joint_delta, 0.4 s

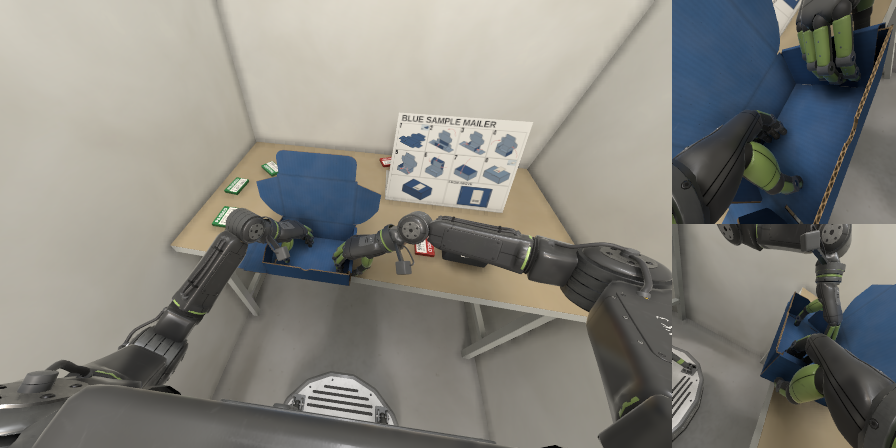R joints 70 33 -94 95 102 -40 -34, 410 2 32, -11 13 -98, 10 99 12, 22, tips 15 38 123, 21 75 125, 4 77 124, -13 77 121, -27 76 109. L joints 18 27 -19 107 40 -76 -11, 471 168 17, 1 0 -100, -79 61 -1, 69, tips 15 -4 124, 22 -88 125, 4 -89 125, -12 -90 122, -27 -91 108. Torso joints 418. Base. Head 7 49. Camera 95 8 585, 66 8 -75, 12 -99 0

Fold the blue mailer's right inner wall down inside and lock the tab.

R543469448500437495586498t500501500i500498500m500496500r500497500l500495500 L490497495480499515489499t500494500i500499500m500490502r500500500l500500500 B500500500
